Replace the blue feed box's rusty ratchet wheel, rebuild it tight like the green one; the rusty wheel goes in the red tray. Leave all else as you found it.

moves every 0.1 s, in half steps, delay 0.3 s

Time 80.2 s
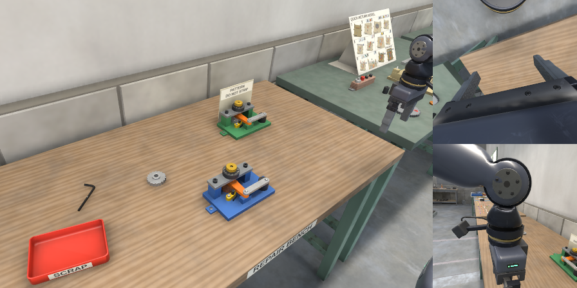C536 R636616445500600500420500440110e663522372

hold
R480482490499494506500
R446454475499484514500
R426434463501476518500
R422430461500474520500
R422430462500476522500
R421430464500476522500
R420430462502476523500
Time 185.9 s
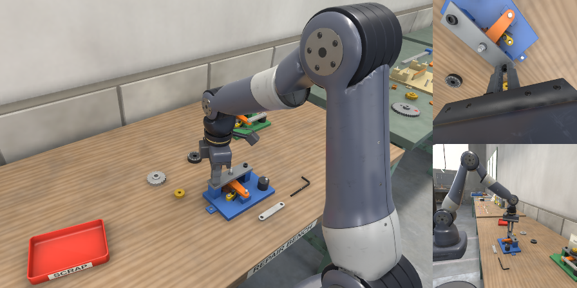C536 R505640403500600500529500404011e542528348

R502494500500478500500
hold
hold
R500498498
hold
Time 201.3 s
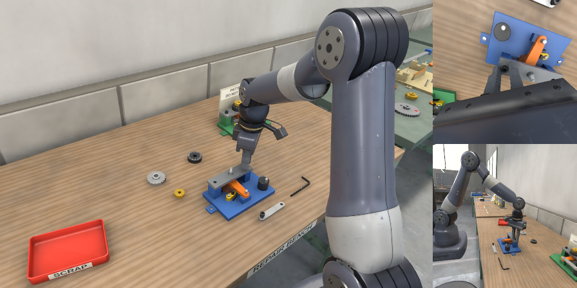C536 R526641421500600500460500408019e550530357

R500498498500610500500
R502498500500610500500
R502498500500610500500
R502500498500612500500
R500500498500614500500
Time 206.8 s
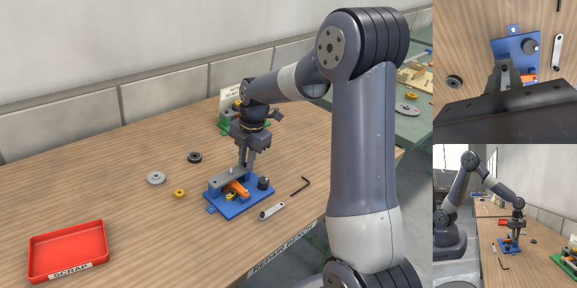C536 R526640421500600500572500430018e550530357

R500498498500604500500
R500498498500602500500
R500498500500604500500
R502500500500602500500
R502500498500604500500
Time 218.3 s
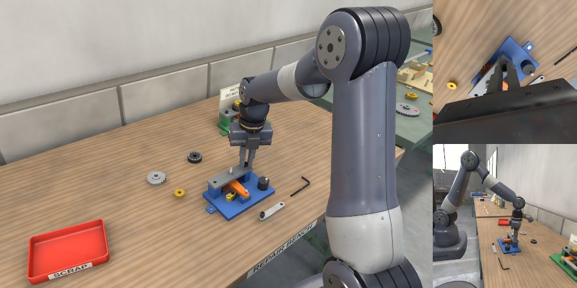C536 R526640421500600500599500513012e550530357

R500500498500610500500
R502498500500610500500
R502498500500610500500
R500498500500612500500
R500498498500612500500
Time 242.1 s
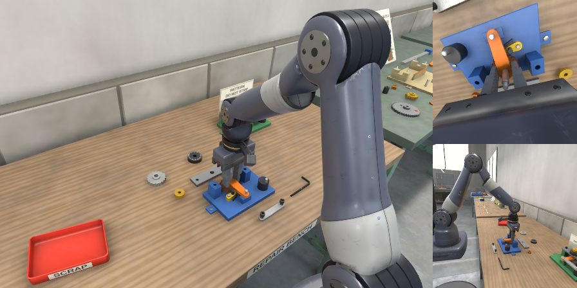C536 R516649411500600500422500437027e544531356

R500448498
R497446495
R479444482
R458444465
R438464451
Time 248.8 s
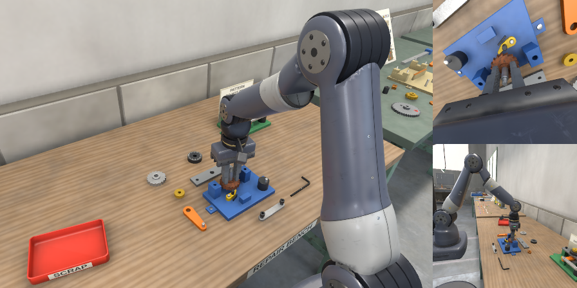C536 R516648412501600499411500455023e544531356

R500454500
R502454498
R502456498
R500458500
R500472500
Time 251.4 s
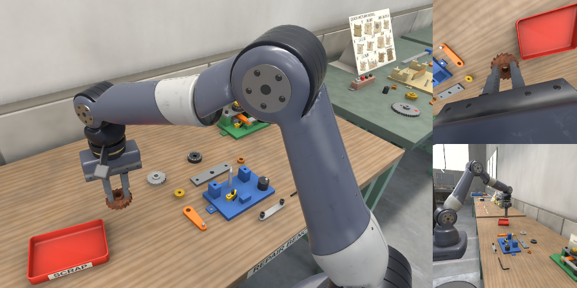C536 R447627370501600500410501456023e518535337

R464564477
R487566491
R500540500
hold
hold
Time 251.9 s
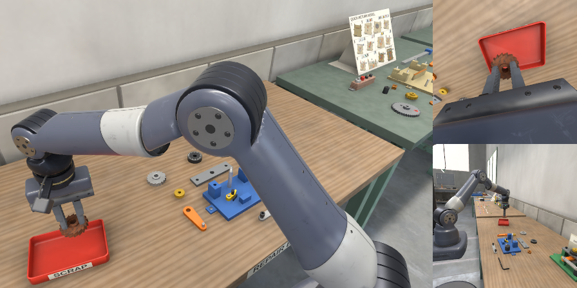C536 R428637357501600500411501455023e503546335

hold
hold
hold
R504496501
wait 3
R500532498
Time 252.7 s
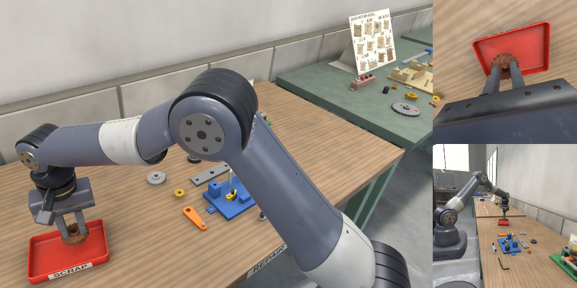C536 R427642358500600500410500455023e501547335

R497562495
R497554495
R500526498
R504510501
R504506501500502500514
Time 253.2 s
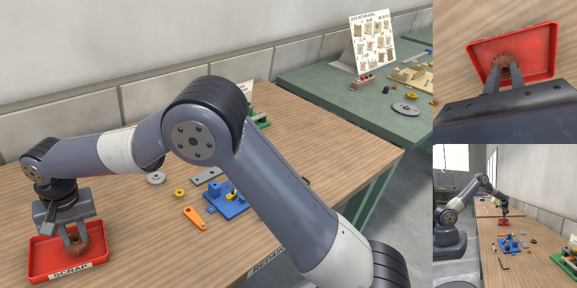C536 R427651357501600500410500455023e499550336

R502502500
hold
hold
hold
hold
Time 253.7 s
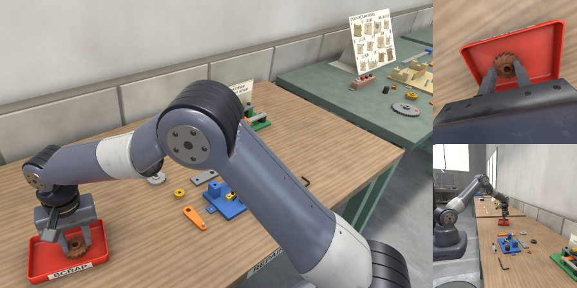C536 R427654357500600500410500456037e497552336

R515464517500494500500
R527434540500488500500
R542444565500488500500
R552476581500488500500
R558492591500488500500
R558498593500488500500
R558498593500488500500
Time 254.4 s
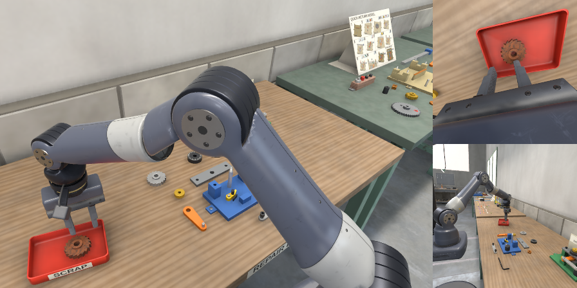C536 R431645365500600500413500451037e503547339

R558498593500488500500
R559498593502488500500
R558500591502488498500
R556498590500490498500
R554500588500490500500
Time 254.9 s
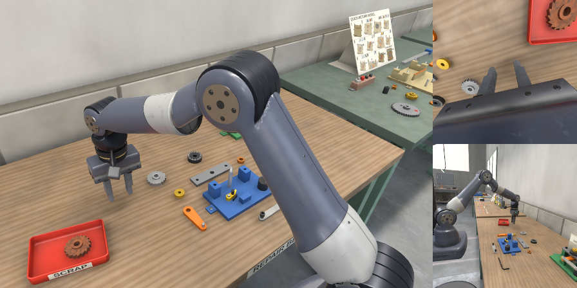C536 R446644391500600499419499441037e510546351

R547504574500488500500
R536508556502488500500
R521506530
hold
R502498498500500500500
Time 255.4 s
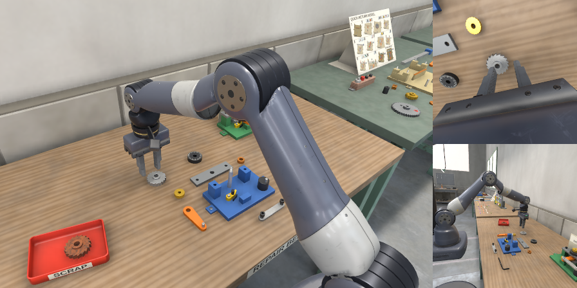C536 R460644415500600499426500432037e516549362

R500498498
hold
R500502498
R501522496
R499542496500498500500
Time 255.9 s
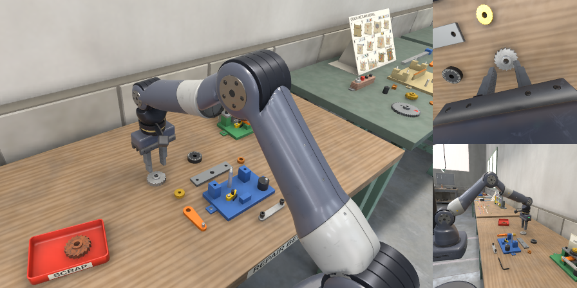C536 R462645419500600500428500430037e517550365

R501540496
R502524498
R502512500
R502508500
hold
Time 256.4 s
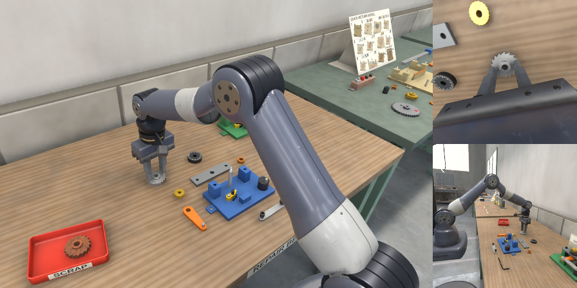C536 R462652419501600500429500430037e515553366

hold
R502498498500500500463
hold
hold
hold
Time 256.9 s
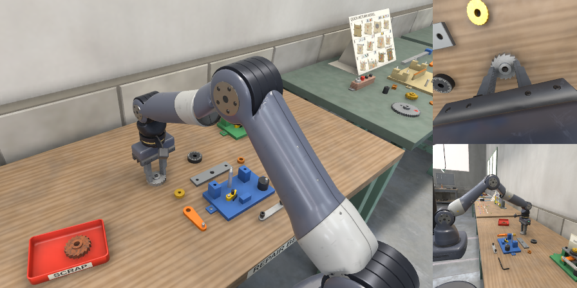C536 R462655419500600500429500430037e514554366

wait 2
R502486498
R502468498
R502436500502502500500
R504408501500504500500
R517398497500506500500
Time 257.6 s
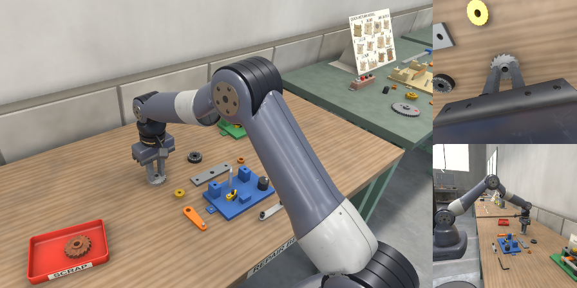C536 R462654419501600500429500430023e515554366

R536412493500506500500
R565440490500504500500
R588468486500504500500
R601488485500506500500
R603494483
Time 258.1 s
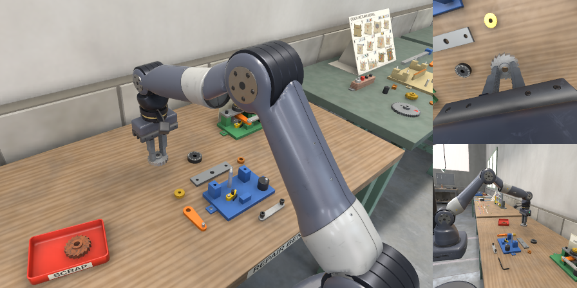C536 R465633418501600500426500432023e521544361

R601498483498504500500
R601498483500506500500
R601498485500506500500
R599498484500504498500
R580504487500504498500
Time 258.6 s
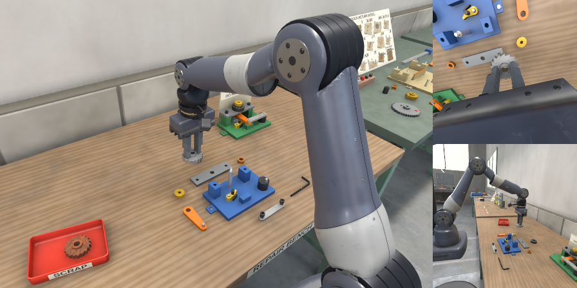C536 R491629415500600500424500435023e537532354

R561508489500504500500
R534506494
hold
R502498498
hold
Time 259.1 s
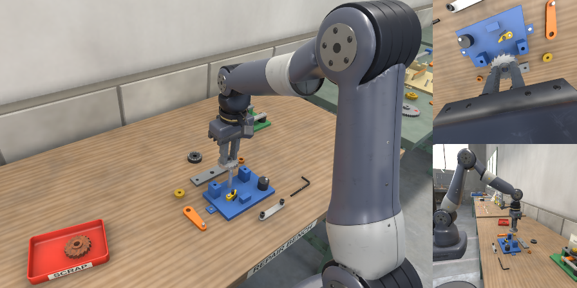C536 R514630412500600500421500439023e548526348

hold
R500498500500502500500
R500500500
R500506498
R502520498
R502536500
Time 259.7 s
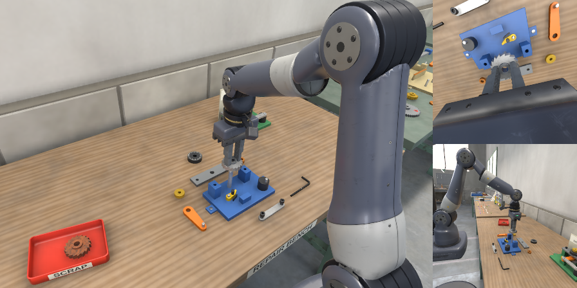C536 R516630412500600500420500440023e549526348

R502546500
R500546498
R502540498
R502536500
R502532500
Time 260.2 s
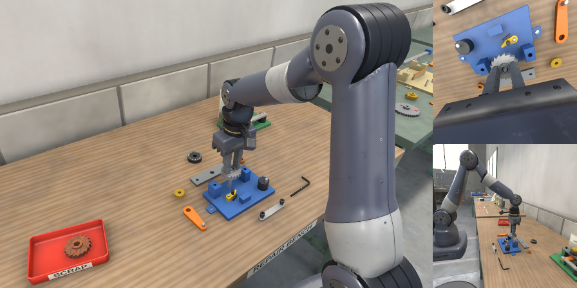C536 R516639412500600500420500440023e547528351

R502530498
R502522498
R502516498
R502508500
hold
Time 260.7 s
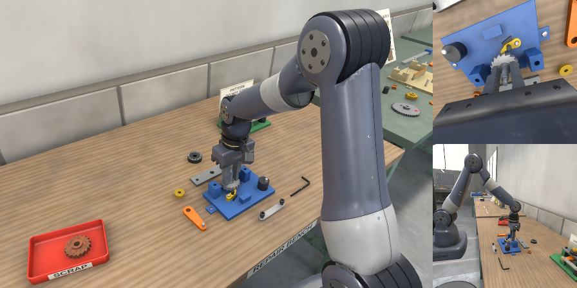C536 R516649412500600500420500440023e544531356

hold
R502498498
hold
R502498498500500500513
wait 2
R500500500
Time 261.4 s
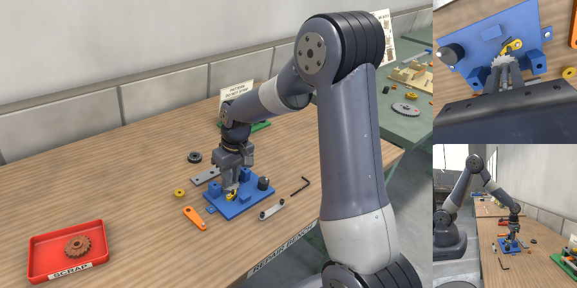C536 R516651412500600500420500440023e543532358

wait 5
R500500498
hold
hold
hold
R500458500500498500506
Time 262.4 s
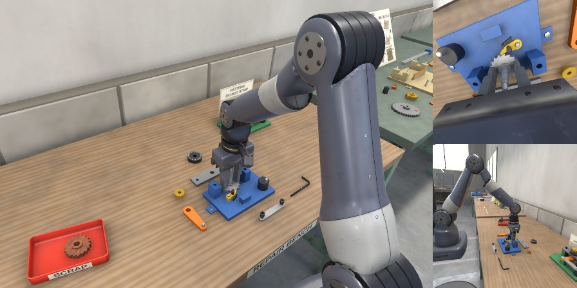C536 R515651412500600500420500440036e543532358

R498416498
R492398490
R481410482
R458438465
R437464447500498500500
R427486437
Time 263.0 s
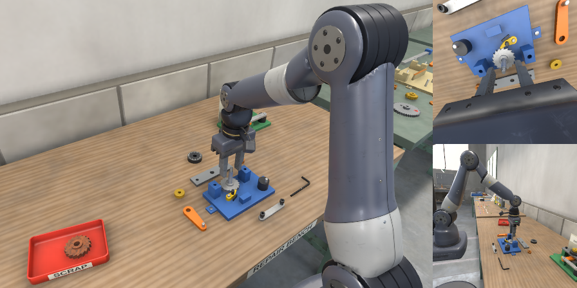C536 R515639411500600500421500439042e547528350

R426498439
R430514442
R437532445498498500500
R456560463
R477582481500498502500
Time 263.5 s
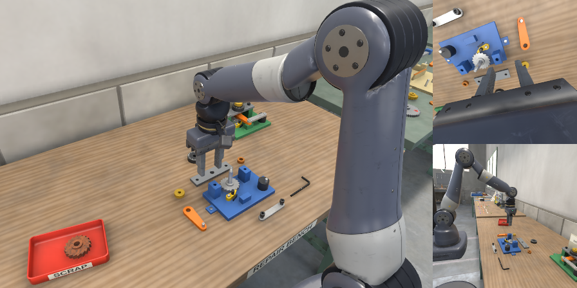C536 R498627397500600500421501438042e544525340

R493580493
R500560498
R502534500
hold
hold
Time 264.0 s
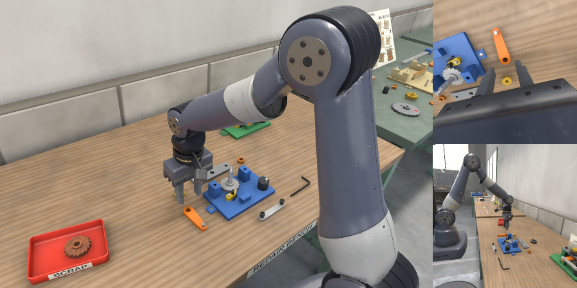C536 R488644388501600500422500437042e534529344

hold
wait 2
R502522498
R502544498
R502542498
R502524500
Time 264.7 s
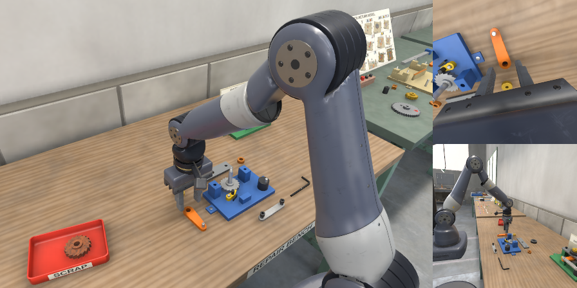C536 R488649388500600500422500437042e532531346

R502512498
R502506498
hold
hold
R502500500500500500460
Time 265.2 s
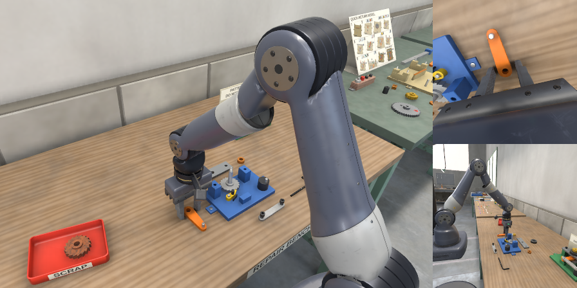C536 R488657388500600500422500437042e529534350

R502500500500500500460
R502498500500500500460
R502498500500500500467
hold
hold
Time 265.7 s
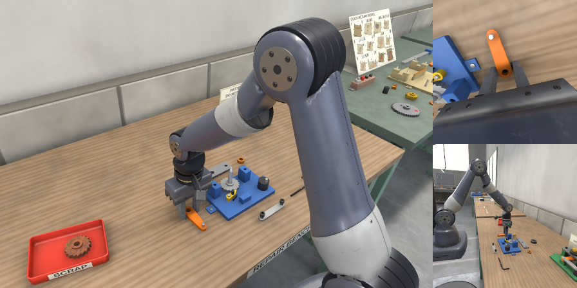C536 R488657388500600500422500437029e528534350

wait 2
R500488498
R500470498
R502436498
R506406503
R520398514
R537412528
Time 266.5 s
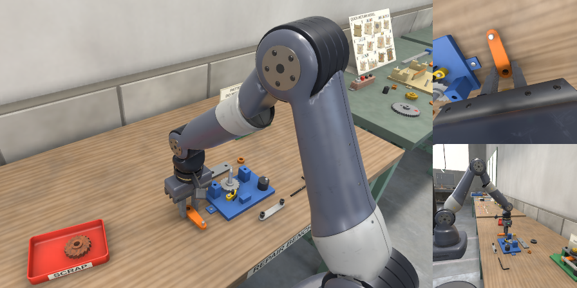C536 R488655388500600500422500437027e530533349

R561444544
R578474560
R585494565
R583500565
R571506554
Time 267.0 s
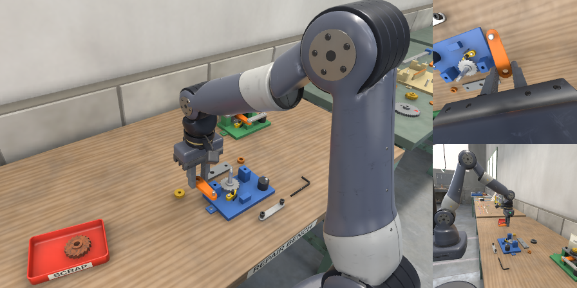C536 R495633394500600500422500437027e542526341

R553510541
R528506522
hold
hold
hold
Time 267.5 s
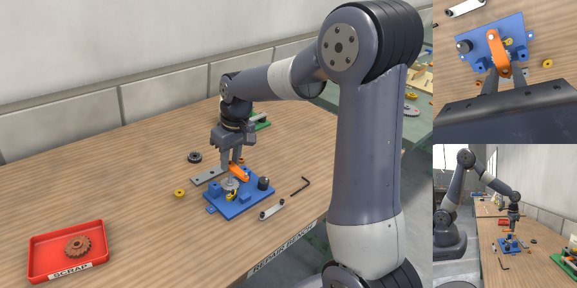C536 R514633409500600500422500437027e548527348

R502504498500502500500
R502512498
R500528498
R500542500
R500544500
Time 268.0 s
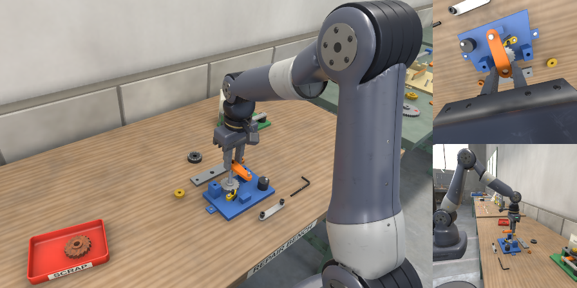C536 R516634411500600500422500438027e548527349

R500538498
R502534498
R502530500
R500522500
R500514498500500500513
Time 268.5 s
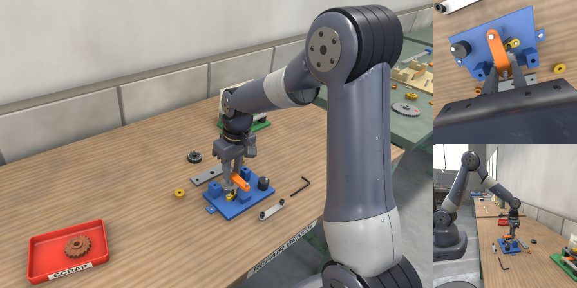C536 R516644411500600500422500438028e545530354

R500506498
hold
hold
hold
hold
